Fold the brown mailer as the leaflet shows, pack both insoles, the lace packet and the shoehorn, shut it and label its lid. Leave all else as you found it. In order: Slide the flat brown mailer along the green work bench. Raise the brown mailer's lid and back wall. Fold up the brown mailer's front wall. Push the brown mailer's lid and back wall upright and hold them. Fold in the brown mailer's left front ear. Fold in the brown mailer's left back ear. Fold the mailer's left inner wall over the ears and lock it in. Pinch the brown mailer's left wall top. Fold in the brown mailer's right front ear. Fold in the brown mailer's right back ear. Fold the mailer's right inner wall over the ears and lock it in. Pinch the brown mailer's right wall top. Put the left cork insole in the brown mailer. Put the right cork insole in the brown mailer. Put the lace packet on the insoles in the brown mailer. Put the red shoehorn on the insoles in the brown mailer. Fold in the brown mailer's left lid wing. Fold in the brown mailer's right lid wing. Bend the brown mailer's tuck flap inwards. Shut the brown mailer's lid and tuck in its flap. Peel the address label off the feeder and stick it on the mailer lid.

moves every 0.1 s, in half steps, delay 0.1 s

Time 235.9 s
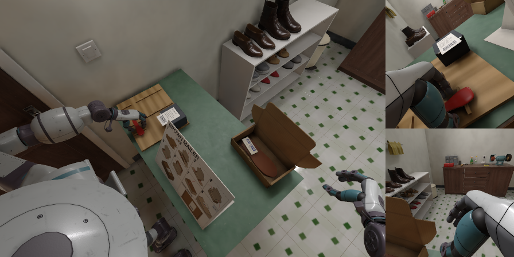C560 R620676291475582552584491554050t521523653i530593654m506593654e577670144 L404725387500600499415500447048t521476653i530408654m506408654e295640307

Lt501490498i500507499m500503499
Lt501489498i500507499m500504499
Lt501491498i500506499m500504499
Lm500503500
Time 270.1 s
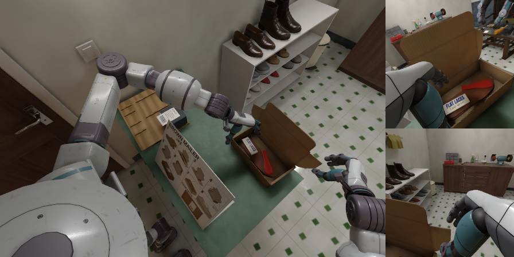C560 R614674307478585547585493553050t521523653i530593654m506593654e582673161 L548698352508597476405500469119t522523646i530370653m506370654e411625394

R486496539495500499500 L485494541485496495500t500490505i500509500m500510500
R486498539495502499500 L487494545485494495500t500489504i500508500m500510500
R485498537495502499500 L487494545485494495500t500489502i500509500m500511500e464500498
R482498536493502497500 L489494544485494495500t500491501i500510500m500511500
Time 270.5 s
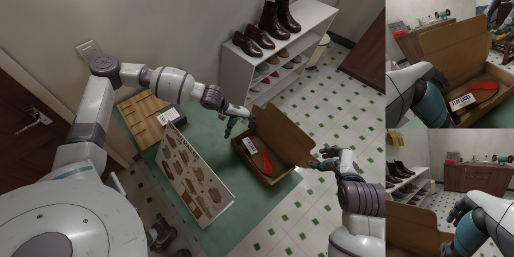C560 R611673314479587544585494552050t521523653i530593654m506593654e584674171 L545697360512594467406500466108t521512652i530383655m506384654e403627394

R484498535492500495500t500501500i500499500m500499500 L490492546485494495500t500491500i500510500m500511500
R480502537491500493500t501503500 L492490545485494495500t500491500i500510500m500510500
R480502537489500493500t501507500i500497500m500498500e509488546 L492490545483494494500t500490500i500510500m500510500
R478504537489502493500t501500500i500501500m499500500e508486549 L492492545483494494500t500490500i500511500m500505500
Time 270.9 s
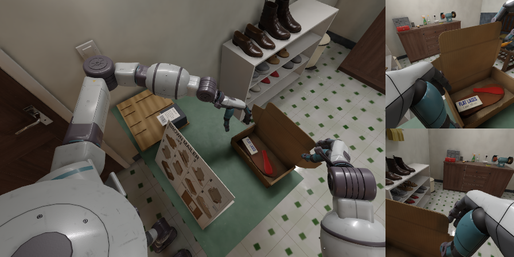C560 R607673321481590540585495552048t521524653i530592654m506592654e585674180 L544695368516589458407499462082t522499653i530396655m506398654e397627393

R479502536489502493500t500503500i500498500m500498500 L492492545484496493500t500489500i500505500m500505500
R477506535489500493500t500498500i500499500m500499500 L493492544485496495500t500489500i500504500m500504500
R478502537488500491500t499500500i500499500 L493494544484494496500t500489500
R478504537488500491500t500499500i500499500m500499500 L499490545485494495500t500498500i500503500m500501500
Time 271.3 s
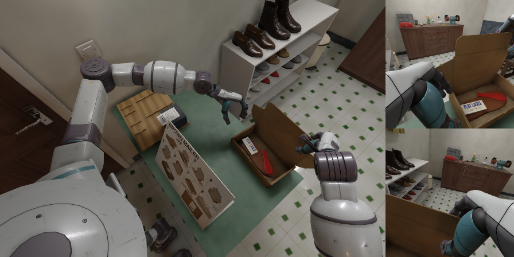C560 R603674328486593533585494552043t522527653i530591654m506591654e587672190 L542693377521583449409498459060t521486653i530405655m506406654e393630393

R477504535489500493500t500501500m500498500 L505494544486496497500t500491499i500507499m500504499
R480504533490500494500t500502500m500499500 L519492544488496496500t500499500i500500499m499500500
R480504533492502495500t500506499i500497499m500498499 L534494541491498496500i500498500e533510504
R483504531t500501500i500498500m500499500 L548496541t500499501m500498501e550508505
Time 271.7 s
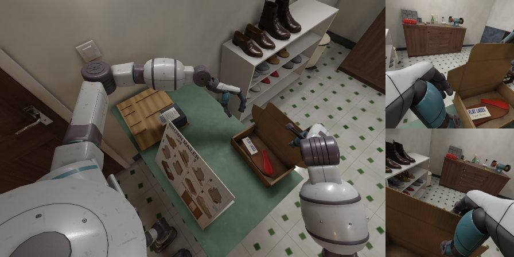C560 R599675335491596525585494552042t521527653i530590654m506589654e587670200 L544691385525577442410497457048t522478653i530411654m506409654e393633393

R481506530496500498500t500503500i500498500m500498500 L557496541497500499500t500498500e561508505
R482504529t500499501i500501501m500500501 L561496540497500499500e565512503
R482504529i500498500m500498500 L563496539e568514501
R482504529t500503500 L567496542501504497500e579514499
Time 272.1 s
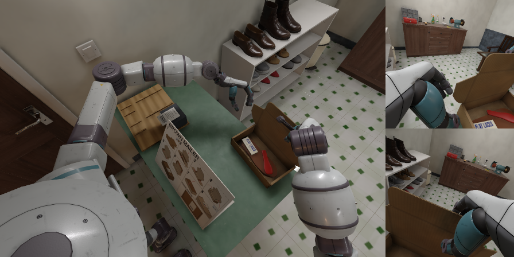C560 R595676341493597522585494552037t522530653i530588654m506588654e586669208 L554690393526575439410496457050t522477653i530407655m506407655e404635394

R481504530499500498500t500501500i500499500 L572500539502508499500t500501500i500499500m500499500e591512497
R482504529t500502499 L582500532503514501500
R482504529497500499500t500505499i500498500m500499500e495494531 L588502515503518501500
R484506528t499500500m500498500e496492528 L575502481500518500500i500499500
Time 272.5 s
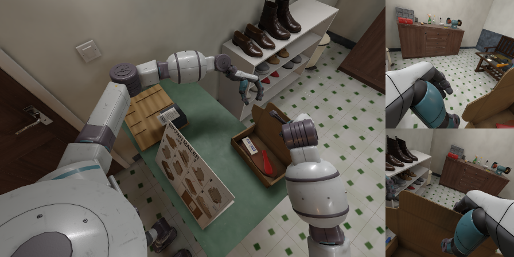C560 R591677347494597522585494552035t522531653i530587654m506586654e585670214 L568690401523575438407497462051t522478653i530407655m506406655e423638393

R483504526t500503500m500499500 L556502453497514499500
R486502515499500498500t500498500 L526502459
Rt500498500 L508498481499502498500
R498498501 L497498499
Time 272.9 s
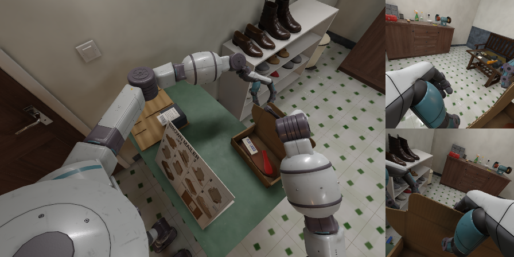C560 R589678352494598520585495552030t521534653i530584654m506585654e584669219 L580690395516574435404496472052t522478653i530406655m506406655e438641390

hold
hold
hold
Rt500501500m500499500
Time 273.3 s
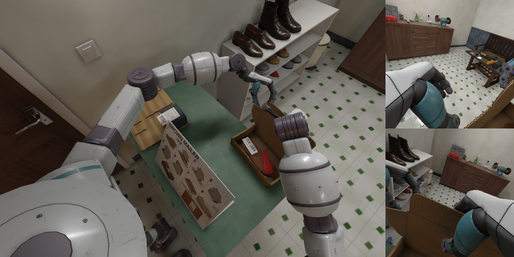C560 R588678352494598520585494552033t521532653i530584654m506585654e584668220 L580690395516574435404497472052t522478653i530406655m506406655e437642390

Rt500504500i500496500m500496500
hold
Rt500504500i500496500m500496500
Rt500503500i500496500m500496500
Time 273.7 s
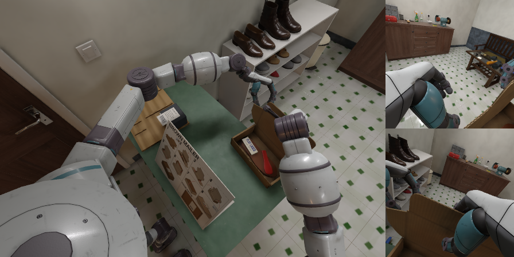C560 R588678352494598520585494552027t521535653i530581654m506582654e584668220 L580690395516574435404497472052t522478653i530406655m506406655e437642390

Rt500503500i500496500m500496500
Rt500503500i500496500m500495500
Rt500503500i500496500m500495500
Rt500503500i500496500m500495500
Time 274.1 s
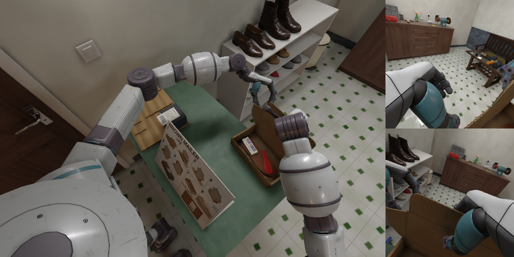C560 R588678352494598520585494552018t522538653i530577654m506577654e584668220 L580690395516574435404497472052t522478653i530406655m506406655e437642390

Rt500503500i500496500m500495500
Rt500503500i500496500m500495500
Rt500503500i500496500m500495500
Rt500503500i500495500m500495500
